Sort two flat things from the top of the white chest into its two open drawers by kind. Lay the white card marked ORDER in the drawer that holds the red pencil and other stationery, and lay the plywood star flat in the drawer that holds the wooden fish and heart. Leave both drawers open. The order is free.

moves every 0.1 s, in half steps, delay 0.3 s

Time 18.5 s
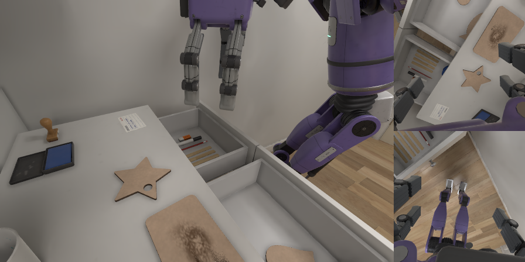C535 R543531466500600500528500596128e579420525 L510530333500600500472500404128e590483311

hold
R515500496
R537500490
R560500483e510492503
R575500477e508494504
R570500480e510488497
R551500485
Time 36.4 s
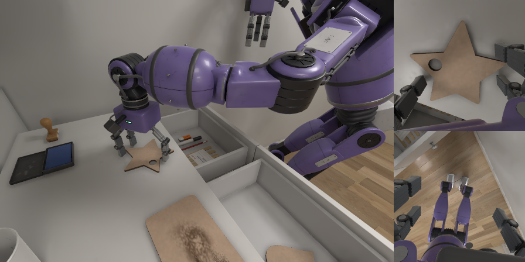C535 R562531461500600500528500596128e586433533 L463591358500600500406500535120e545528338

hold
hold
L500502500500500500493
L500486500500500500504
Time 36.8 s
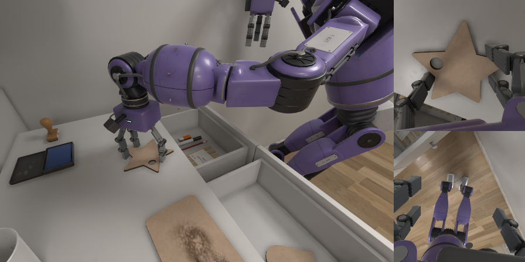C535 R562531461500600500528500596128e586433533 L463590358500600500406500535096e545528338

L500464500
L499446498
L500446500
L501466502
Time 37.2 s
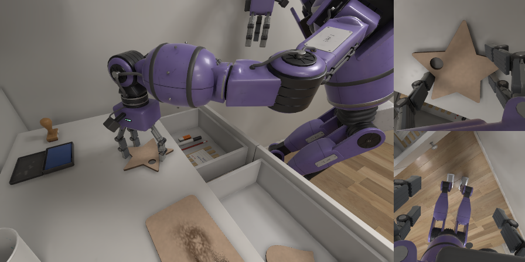C535 R562531461500600500528500596128e586433533 L463587358500600500406500535096e545527338

hold
hold
hold
hold
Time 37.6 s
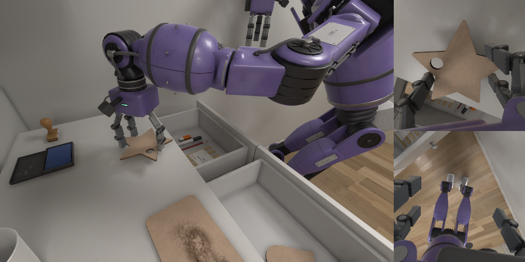C535 R562531461500600500528500596128e586433533 L463579358500600500406500535096e544523337

hold
hold
hold
L498500501
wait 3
L525500494500502500500e520486477
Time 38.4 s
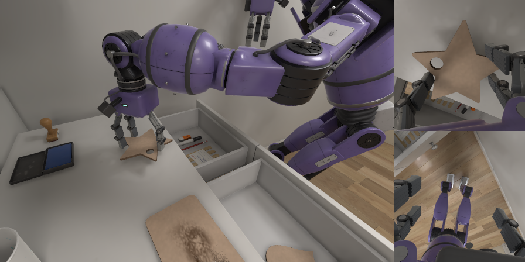C535 R562531461500600500528500596128e586433533 L463579358500600500406500535096e544524338

L552500483500504500500
L580500473500506500500
L593502471502508499500
L587500473502508499500
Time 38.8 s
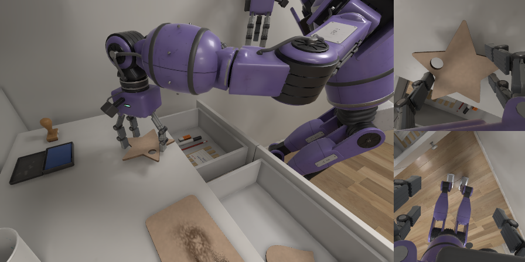C535 R562531461500600500527500596128e586433533 L468579357499600499407500536096e549521333

L575500477502508499500e559416461
L567500480500506497500e548406477
L554500485500504497500e533414491
L539500489500504497500e523436498
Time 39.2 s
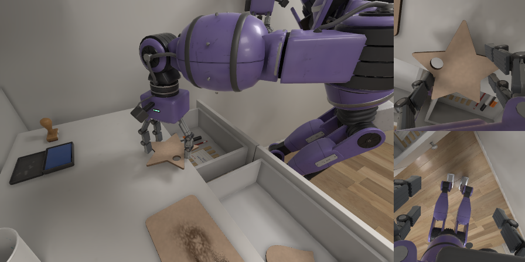C535 R562531461500600500528500596128e586433533 L486580351499600499409499542096e565507321

L531500492502504499500e520462497
L530500493502504499500e521490492
L531500492
L530500490500502500500
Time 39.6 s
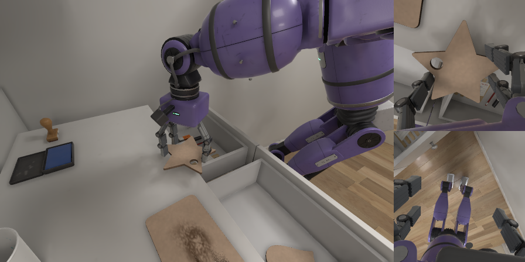C535 R562531461500600500528500596128e586433533 L495580348499600500411500545096e571492319

L533502488499502498500
L557502483499506498500
L587504473500508500500
L604504465500508500500
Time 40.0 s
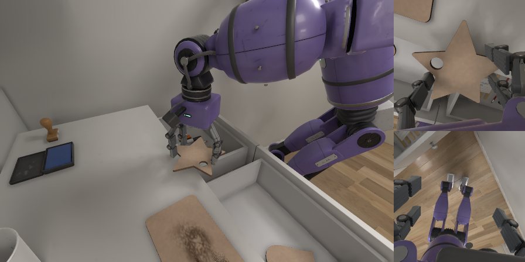C535 R562531461500600500528500596128e586433533 L502580346500600500412500547096e578499315

L605504467499510498500
L602512469499510496500
L597528470500508497500
L584552475500508497500
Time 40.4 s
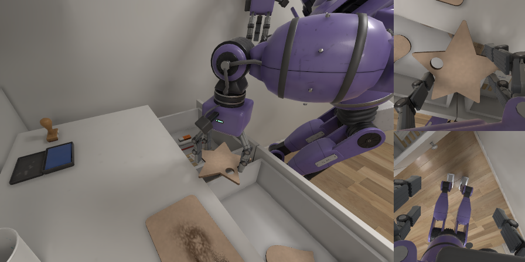C535 R562531461500600500528500596128e586433533 L523580340499600500415499552096e601513309

L567574480499506498500
L542592489499504498500
L519602496
L506606498
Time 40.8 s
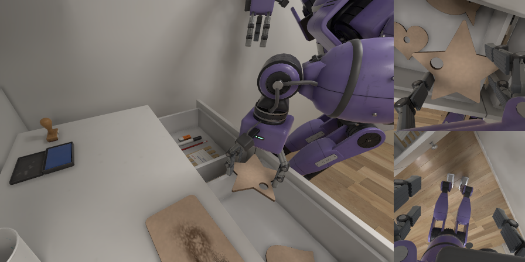C535 R562531461500600500528500596128e586433533 L541591334500600500418500557096e621519309

L502606499
L500600500e494554512
L501592502
L501570502
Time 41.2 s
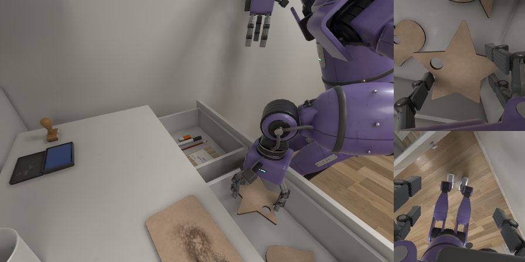C535 R562531461500600500527500596128e586433533 L544614333501600500418501558096e620527310

L500544500
L500522500
hold
hold
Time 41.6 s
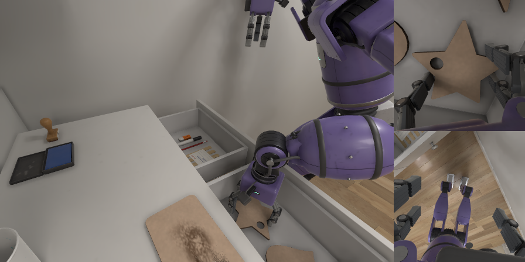C535 R562531461500600500528500596128e586433533 L544630333501600500418501558096e619536312

hold
L502502499500500500517
hold
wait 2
L500500500
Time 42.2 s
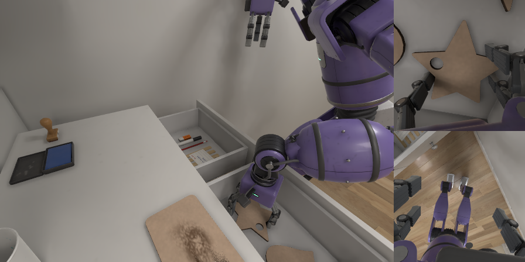C535 R562531461500600500528500596128e586433533 L544630334500600500418500558096e619536313

hold
L500488500
L500466500
L500438500
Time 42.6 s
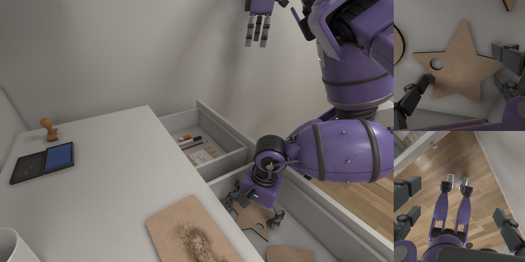C535 R562531461500600500528500596128e586433533 L544631334500600500418500558113e619536313

L500416500
L500404500500500500507e514454489
L498398501e514460492
L501398502502500499513
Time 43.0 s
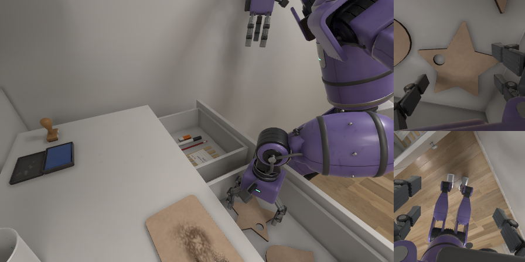C535 R562531461500600500528500596128e586433533 L544621333500600500418500558113e620529310

L500398500
L500398500499500498506
L500402500
L498416501
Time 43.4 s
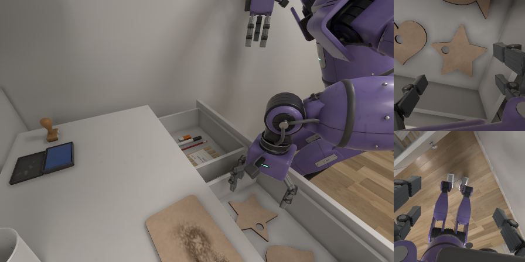C535 R562531461500600500528500596128e586433533 L544599333499600500418499558127e624520309

L498438501
L500462500
L502484499
L500496500
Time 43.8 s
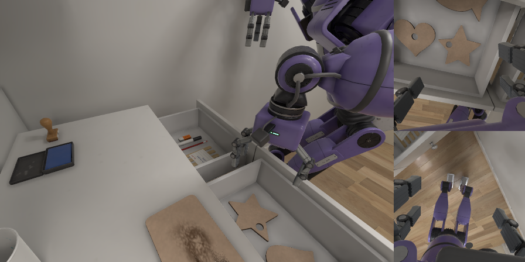C535 R562531461500600500528500596128e586433533 L544579334499600500418500558128e625515308

hold
hold
hold
hold
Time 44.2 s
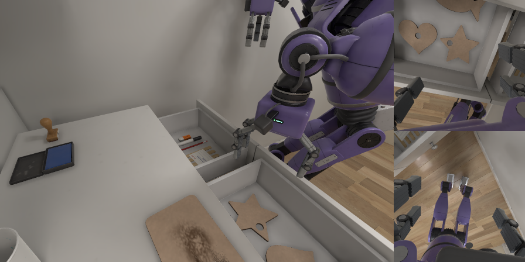C535 R562531461500600500528500596128e586433533 L544576334500600500418500558128e624514308

hold
hold
hold
hold
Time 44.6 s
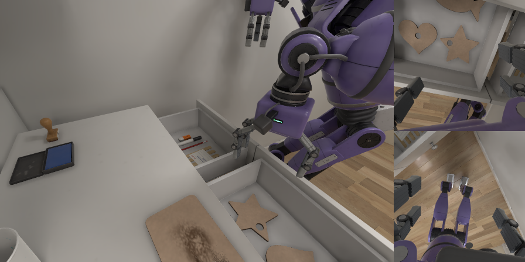C535 R562531461500600500528500596128e586433533 L544576334500600500418500558128e624514308

hold
hold
hold
hold
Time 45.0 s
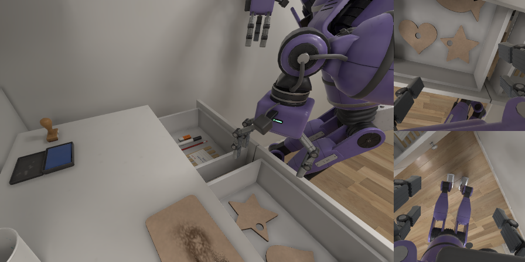C535 R562531461500600500528500596128e586433533 L544576334500600500418500558128e624514308

done
